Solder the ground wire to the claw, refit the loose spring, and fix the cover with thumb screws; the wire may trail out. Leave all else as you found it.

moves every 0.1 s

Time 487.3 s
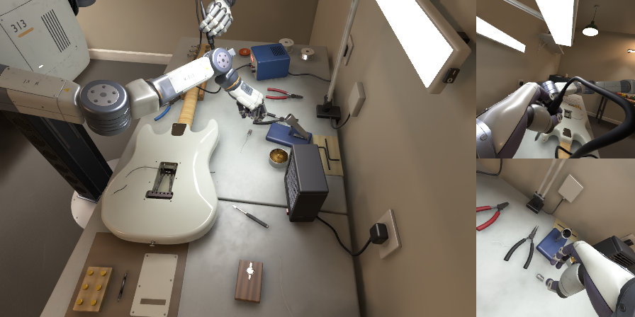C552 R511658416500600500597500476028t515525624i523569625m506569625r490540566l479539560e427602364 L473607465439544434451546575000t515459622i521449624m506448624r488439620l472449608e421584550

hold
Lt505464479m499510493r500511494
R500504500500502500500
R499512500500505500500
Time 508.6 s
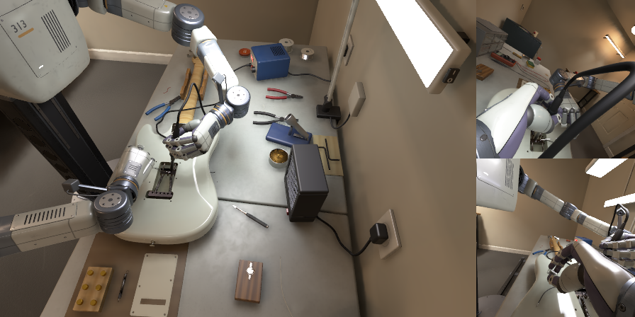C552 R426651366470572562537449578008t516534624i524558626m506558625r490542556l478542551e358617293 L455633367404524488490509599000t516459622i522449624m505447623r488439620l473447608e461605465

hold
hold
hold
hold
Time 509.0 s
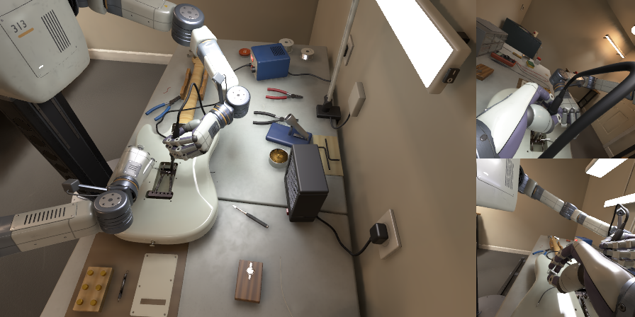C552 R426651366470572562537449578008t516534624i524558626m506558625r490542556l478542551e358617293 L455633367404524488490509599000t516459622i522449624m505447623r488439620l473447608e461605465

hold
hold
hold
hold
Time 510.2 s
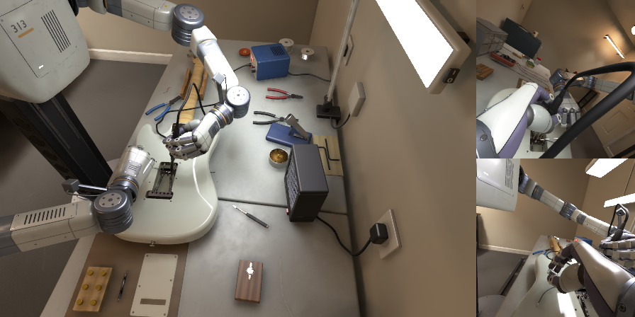C552 R426651366470572562537449578008t516534624i524558626m506558625r490542556l478542551e358617293 L455633367404524488490509599000t516459622i522449624m505447623r488439620l473448607e461605465

hold
hold
hold
hold
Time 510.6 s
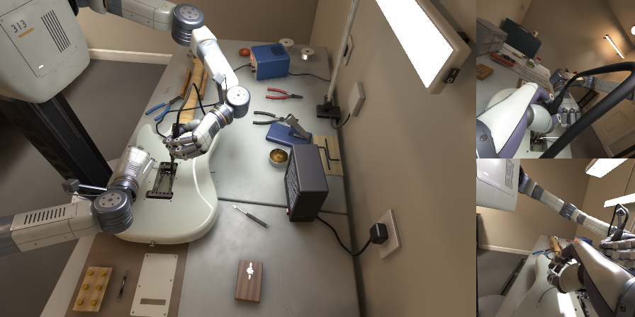C552 R426651366470572562537449578008t516534624i524558626m506557625r490542556l478542551e358617293 L455633367404524488490509599000t516459622i522449624m505447623r488439620l473448607e461605465

hold
hold
hold
hold
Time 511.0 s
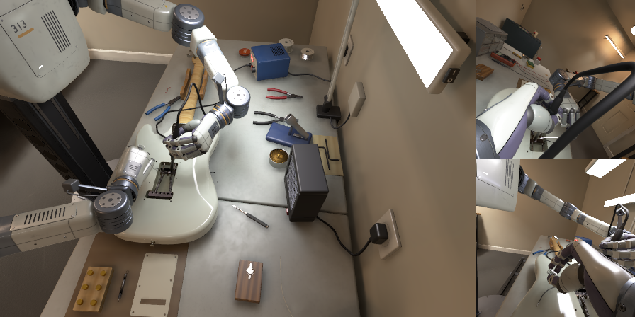C552 R426651366470572562537449578008t516534624i524558626m506557625r490542556l478542551e358617293 L455633367404524488490509599000t516459622i522449624m505447623r488439620l473448607e461605465

hold
hold
hold
hold
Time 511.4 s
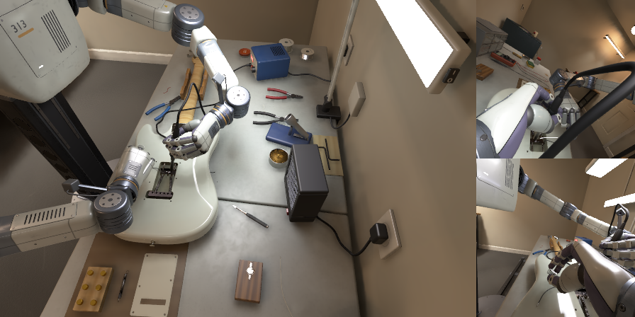C552 R426651366470572562537449578008t516534624i524558626m506557625r490542556l478542551e358617293 L455633367404524488490509599000t516459622i522449624m505447623r488439620l473448607e461605465

hold
hold
hold
hold
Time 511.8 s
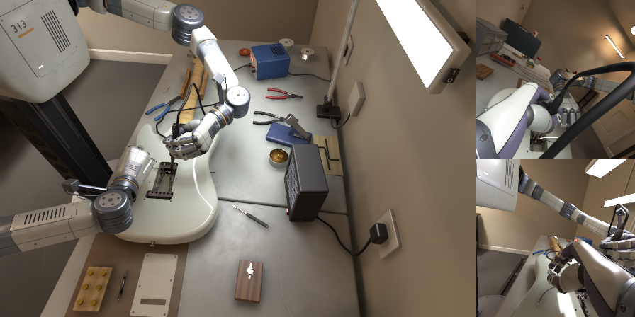C552 R426651366470572562537449578008t516534624i524558626m506557625r490542556l478542551e358617293 L455633367404524488490509599000t516459622i522449624m505447623r488439620l473448607e461605465

hold
Ri499494498m500495498
hold
hold
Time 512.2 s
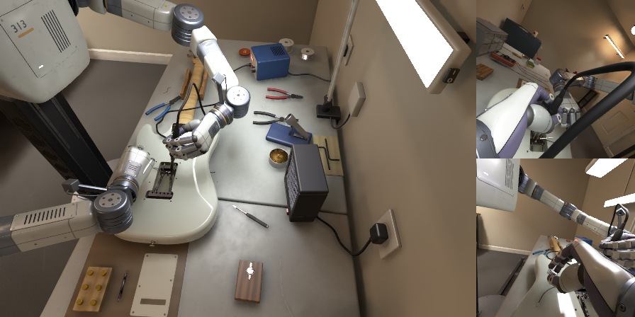C552 R426651366470572562537449578008t516534624i524558626m506558625r490542556l478542551e358617293 L455633367404524488490509599000t516459622i522449624m505447623r488439620l473448607e461605465

hold
hold
hold
hold
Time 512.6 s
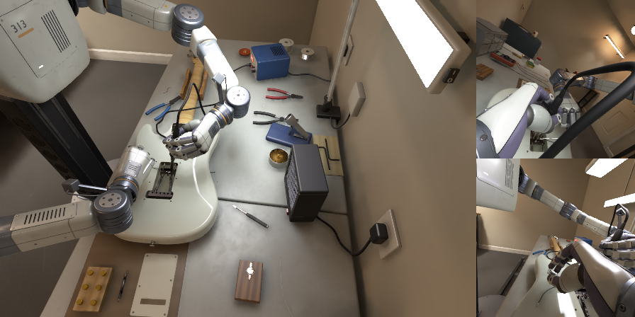C552 R426651366470572562537449578008t516534624i524558626m506558625r490542556l478542551e358617293 L455633367404524488490509599000t516459622i522449624m505447623r488439620l473448607e461605465

hold
Li497525486l502500500
hold
hold
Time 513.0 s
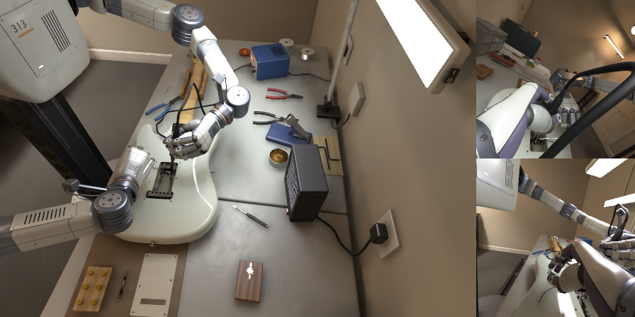C552 R426651366470572562537449578008t516534624i524558626m506558625r490542556l478542551e358617293 L455633367404524488490509599000t516459622i521449624m505447623r488439620l473447607e461605465

hold
hold
hold
hold
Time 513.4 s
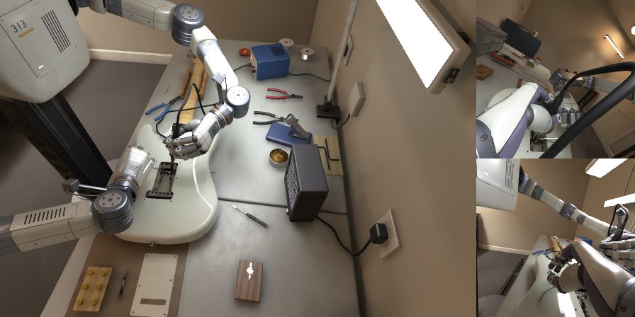C552 R426651366470572562537449578008t516534624i524558626m506558625r490542556l478542551e358617293 L455633367404524488490509599000t516459622i521449624m505447623r488439620l473447607e461605465

hold
hold
hold
hold
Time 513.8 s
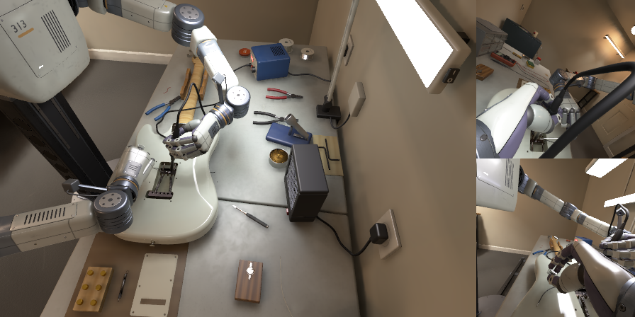C552 R426651366470572562537449578008t516534624i524558626m506558625r490542556l478542551e358617293 L455633367404524488490509599000t516459622i521449624m505447623r488439620l473447607e461605465

hold
hold
hold
hold
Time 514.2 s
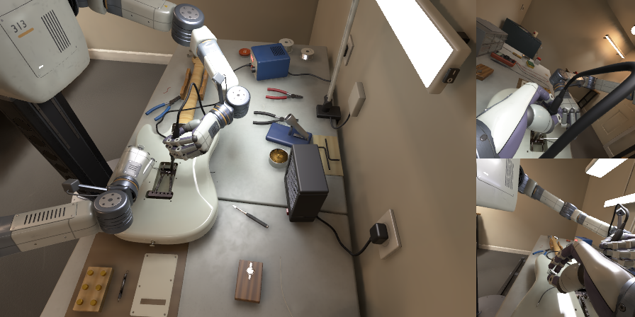C552 R426651366470572562537449578008t516534624i524558626m506558625r490542556l478542551e358617293 L455633367404524488490509599000t516459622i521449624m505447623r488439620l473447607e461605465

hold
hold
hold
hold
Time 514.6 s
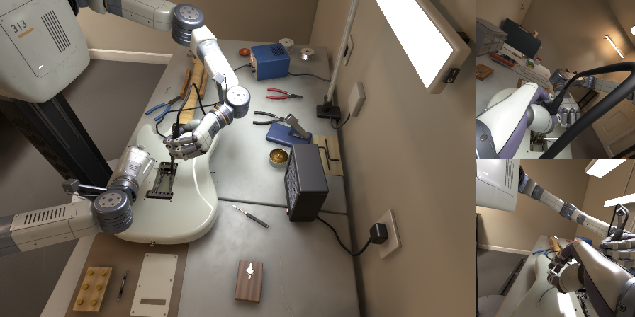C552 R426651366470572562537449578008t516534624i524558626m506558625r490542556l478542551e358617293 L455633367404524488490509599000t516459622i521449624m505447623r488439620l473447607e461605465

hold
hold
Ri498493497
hold
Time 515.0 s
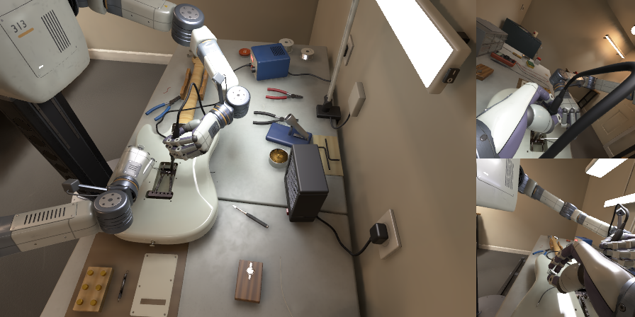C552 R426651366470572562537449578008t516534624i524558626m506558625r490542556l478542551e358617293 L455633367404524488490509599000t516459622i521449624m505447623r488439620l473447607e461605465

hold
hold
hold
Ll501500500
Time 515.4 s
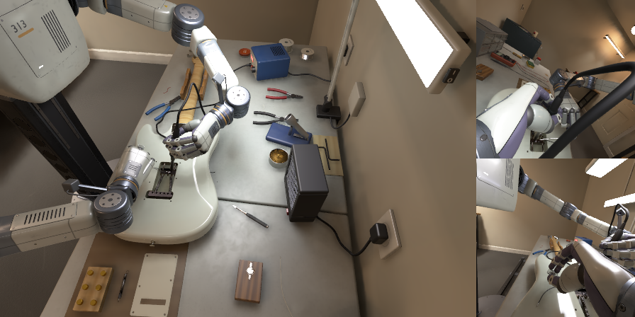C552 R426651366470572562537449578008t515534624i523558626m506558625r490542556l478542551e358617293 L455633367404524488490509599000t516459622i521449624m505447623r488439620l473447607e461605465

hold
hold
hold
hold
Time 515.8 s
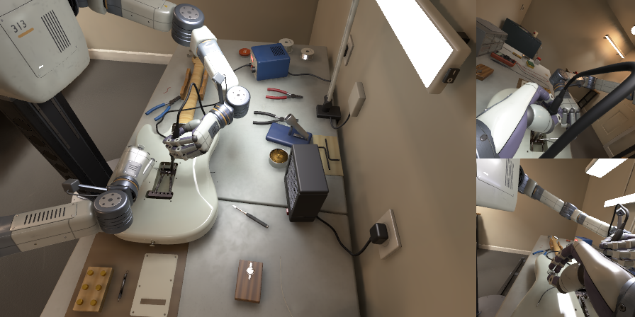C552 R426651366470572562537449578008t515534624i523558626m506558625r490542556l478542551e358617293 L455633367404524488490509599000t516459622i521449624m505447623r488439620l473447607e461605465

hold
hold
hold
hold
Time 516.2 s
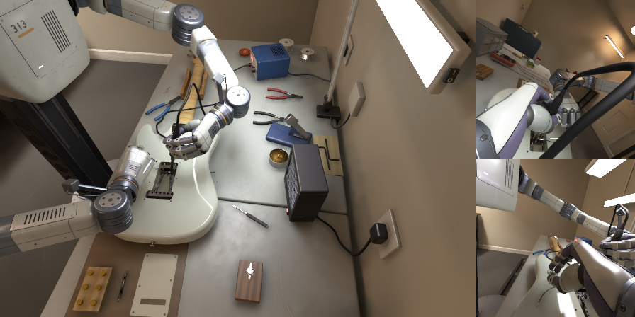C552 R426651366470572562537449578008t515534624i523558626m506558625r490542556l478542551e358617293 L455633367404524488490509599000t516459622i521449624m505447623r488439620l473447607e461605465

hold
hold
hold
hold
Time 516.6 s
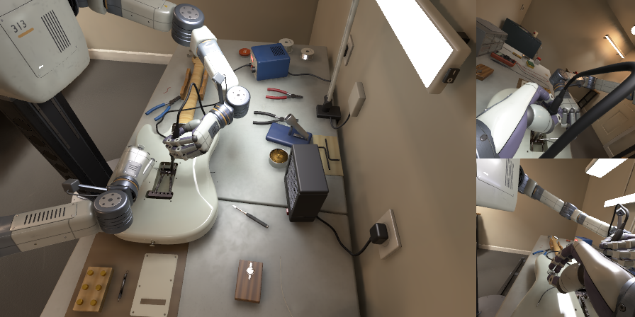C552 R426651366470572562537449578008t515534624i523558626m506558625r490542556l478542551e358617293 L455633367404524488490509599000t516459622i521449624m505447623r488439620l473447607e461605465

hold
hold
hold
Rt500512496i500494498
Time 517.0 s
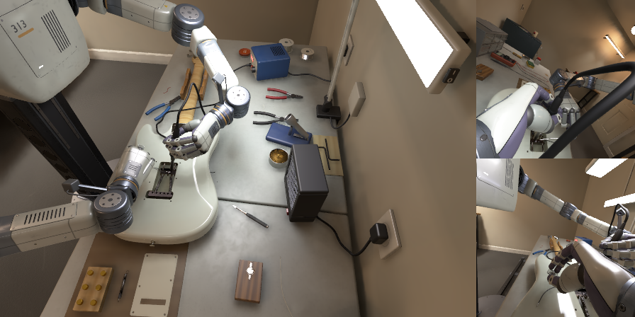C552 R426651366470572562537449578008t515534624i523558626m506558625r490542556l478542551e358617293 L455633367404524488490509599000t516459622i521449624m505447623r488439620l473447607e461605465

hold
hold
hold
hold
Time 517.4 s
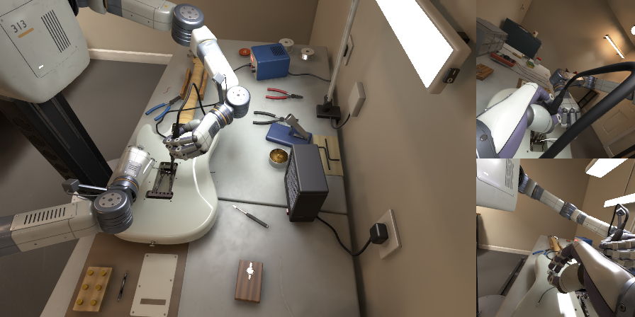C552 R426651366470572562537449578008t515534624i524558625m506558625r490542556l478542551e358617293 L455633367404524488490509599000t516459622i521449624m505447623r488439620l473447607e461605465

hold
hold
hold
hold
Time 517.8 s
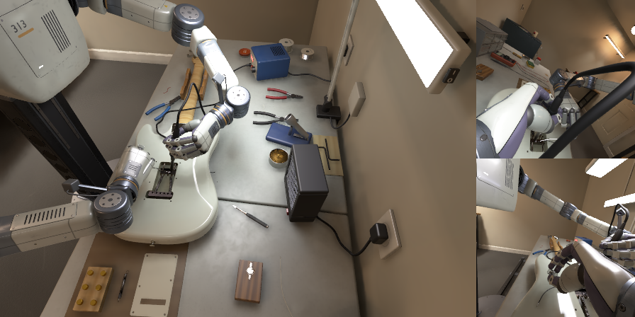C552 R426651366470572562537449578008t515534624i524558625m506558625r490542556l478542551e358617293 L455633367404524488490509599000t516459622i521449624m505447623r488439620l473447607e461605465

hold
hold
hold
hold
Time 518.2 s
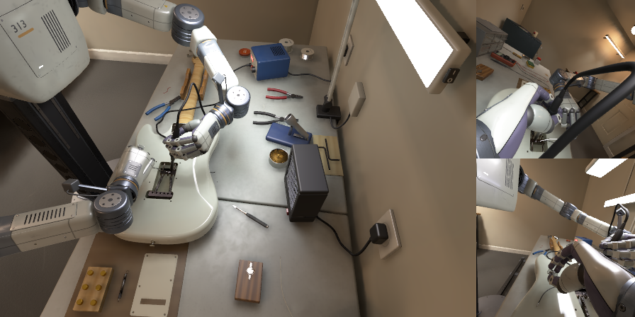C552 R426651366470572562537449578008t515534624i524558625m506558625r490542556l478542551e358617293 L455633367404524488490509599000t516459622i521449624m505447623r488439620l473447607e461605465

hold
hold
hold
hold
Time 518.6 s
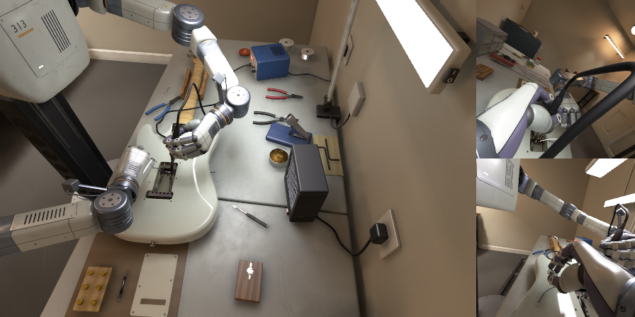C552 R426651366470572562537449578008t515534624i524558625m506558625r490542556l478542551e358617293 L455633367404524488490509599000t516459622i521449624m505447623r488439620l473447607e461605465

hold
Rt502512496i498494498
hold
hold
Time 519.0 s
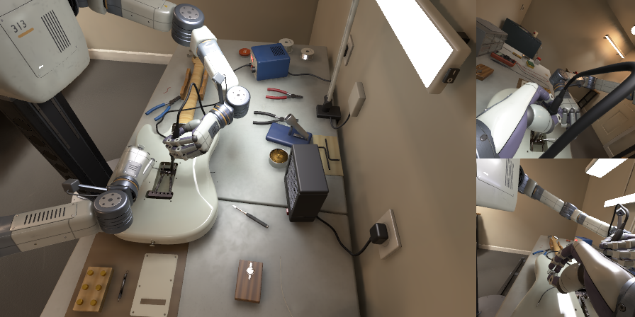C552 R426651366470572562537449578008t515534624i524558626m506558625r490542556l478542551e358617293 L455633367404524488490509599000t516459622i521449624m505447623r488439620l473447607e461605465

hold
hold
hold
hold
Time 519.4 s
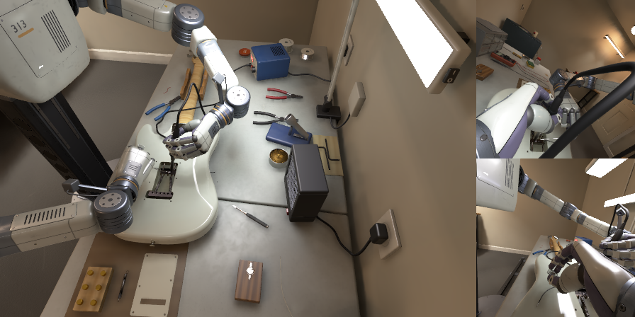C552 R426651366470572562537449578008t515534624i524558626m506558625r490542556l478542551e358617293 L455633367404524488490509599000t516459622i521449624m505447623r488439620l473447607e461605465

hold
hold
hold
hold
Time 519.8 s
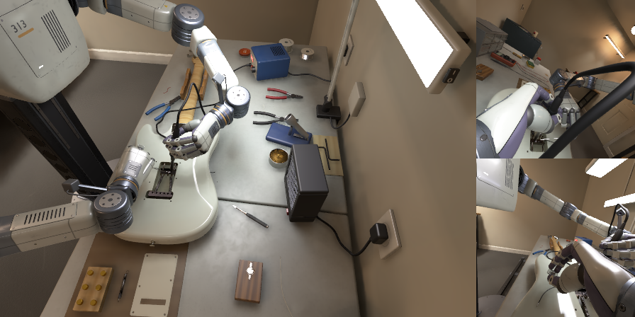C552 R426651366470572562537449578008t515534624i524558626m506558625r490542556l478542551e358617293 L455633367404524488490509599000t516459622i521449624m505447623r488439620l473447607e461605465

hold
hold
hold
hold
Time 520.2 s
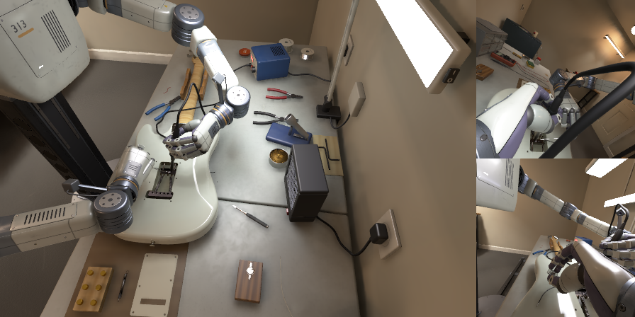C552 R426651366470572562537449578008t515534624i524558626m506558625r490542556l478542551e358617293 L455633367404524488490509599000t516459622i521449624m505447623r488439620l473447607e461605465

hold
hold
hold
hold
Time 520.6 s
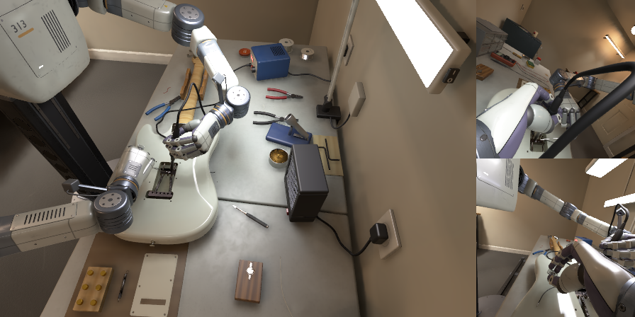C552 R426651366470572562537449578008t515534624i524558626m506558625r490542556l478542551e358617293 L455633367404524488490509599000t516459622i521449624m505447623r488439620l473447607e461605465

hold
hold
hold
hold
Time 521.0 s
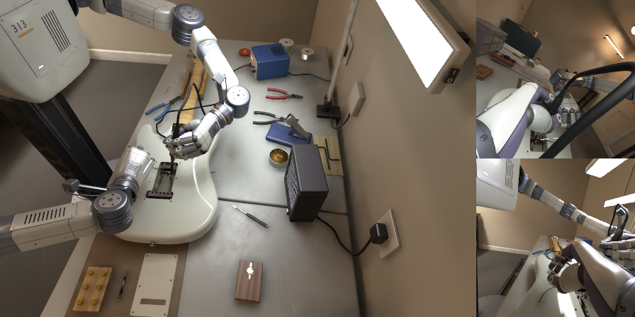C552 R426651366470572562537449578008t515534624i524558626m506558625r490542556l478542551e358617293 L455633367404524488490509599000t516459622i521449624m505447623r488439620l473447607e461605465

hold
hold
hold
hold
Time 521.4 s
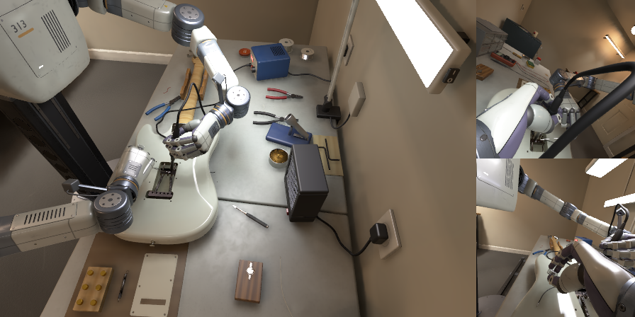C552 R426651366470572562537449578008t515534624i524558626m506558625r490542556l478542551e358617293 L455633367404524488490509599000t516459622i521449624m505447623r488439620l473447607e461605465

hold
hold
hold
hold
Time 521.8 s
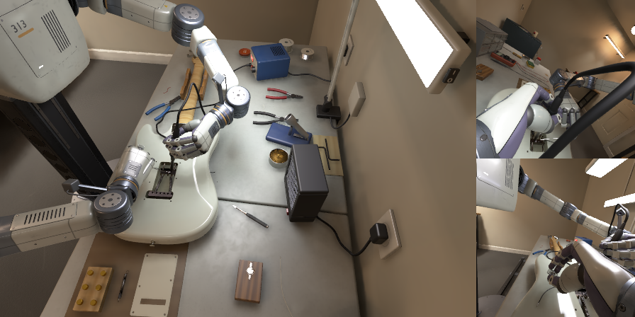C552 R426651366470572562537449578008t515534624i524558626m506558625r490542556l478542551e358617293 L455633367404524488490509599000t516459622i521449624m505447623r488439620l473447607e461605465

hold
hold
hold
hold
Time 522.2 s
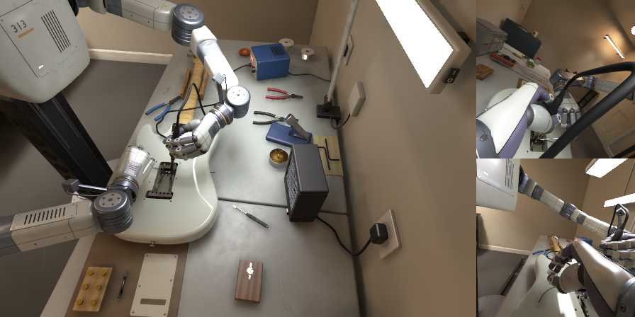C552 R426651366470572562537449578008t515534624i524558626m506558625r490542556l478542551e358617293 L455633367404524488490509599000t516459622i521449624m505447623r488439620l473447607e461605465

hold
hold
hold
hold
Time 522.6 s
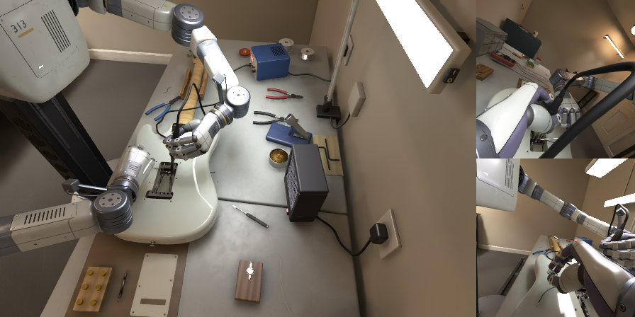C552 R426651366470572562537449578008t515534624i524558626m506558625r490542556l478542551e358617293 L455633367404524488490509599000t516459622i521449624m505447623r488439620l473447607e461605465

hold
hold
hold
hold
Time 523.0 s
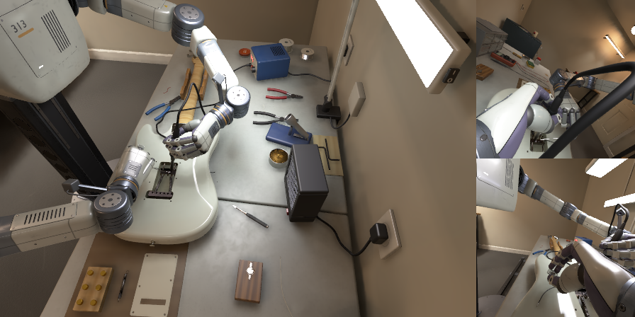C552 R426651366470572562537449578008t515534624i524558626m506558625r490542556l478542551e358617293 L455633367404524488490509599000t516459622i521449624m505447623r488439620l473447607e461605465

hold
Rt501511497m500494497 Lm500511493r500508496l501499501
hold
hold
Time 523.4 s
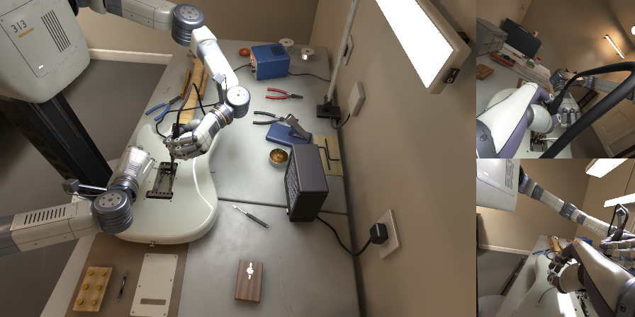C552 R426651366470572562537449578008t515534624i524558626m506557625r490542556l478542551e358617293 L455633367404524488490509599000t516459622i521449624m507448623r488439619l473447608e461605465

Lm498512492l501501500
hold
Lm499511493
Lm500509495l501501500
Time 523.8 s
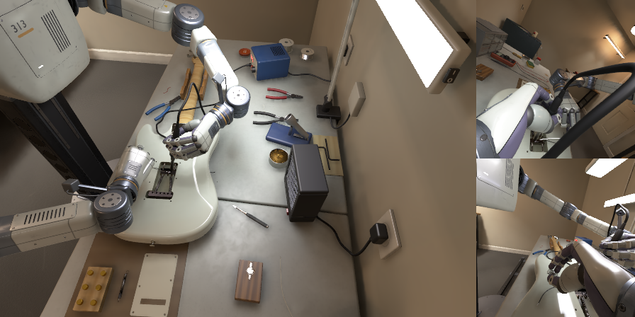C552 R426651366470572562537449578008t515534624i524558626m506557625r490542556l478542551e358617293 L455633367404524488490509599000t516459622i521449624m506448623r488439619l472447608e461605465

Lm499510494
Lm498511493
Lm501508495l502502500
Lm502506496
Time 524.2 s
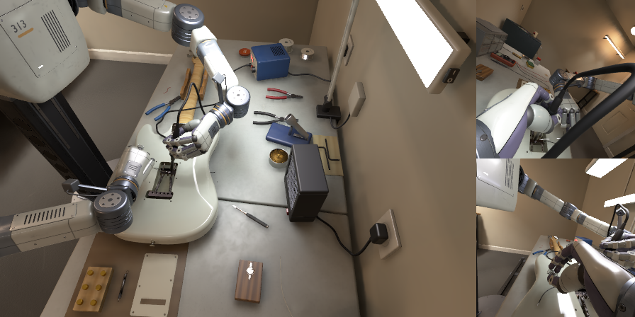C552 R426651366470572562537449578008t515534624i524558626m506557625r490542556l478542551e358617293 L455633367404524488490510599000t515459622i521449624m503448624r487439619l472448608e461605465

hold
Lm501509494
hold
hold
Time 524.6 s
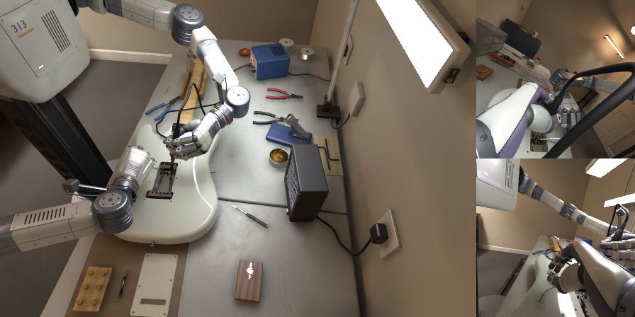C552 R426651366470572562537449578008t515534624i524558626m506557625r490542556l478542551e358617293 L455633367404524488490510599000t516459622i521449624m505448623r488439619l472448608e461605465

Lm500510494l502502499
hold
hold
Lm499511493
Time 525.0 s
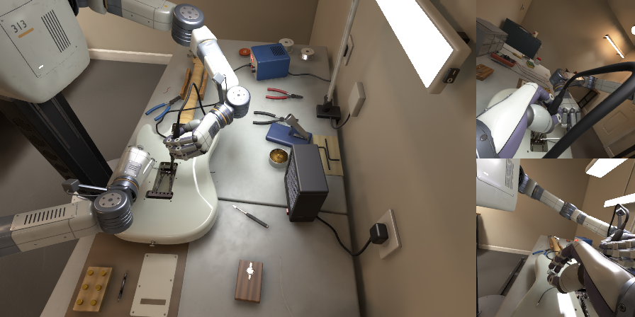C552 R426651366470572562537449578008t515534624i524558626m506557625r490542556l478542551e358617293 L455633367404524488490509599000t516459622i521449624m506448623r488439619l472448608e461605465

hold
hold
Lm498512492
hold
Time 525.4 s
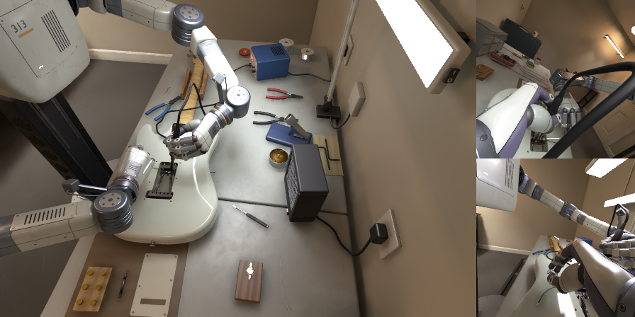C552 R426651366470572562537449578008t515534624i524558626m506557625r490542556l478542551e358617293 L455633367404524488490509599000t516459622i521449624m506448623r488439619l472448608e461605465

Lm499509494l502502499
Lm502505497
hold
Lm501507495r501507497
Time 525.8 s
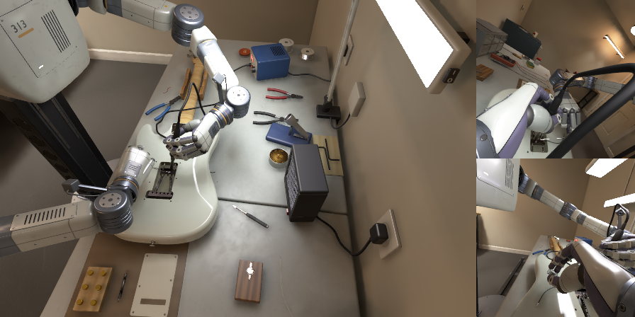C552 R426651366470572562537449578008t515534624i524558626m506557625r490542556l478542551e358617293 L455633367404524488490510599000t516459622i521450624m504448624r488439619l472449608e461605465

hold
hold
hold
hold
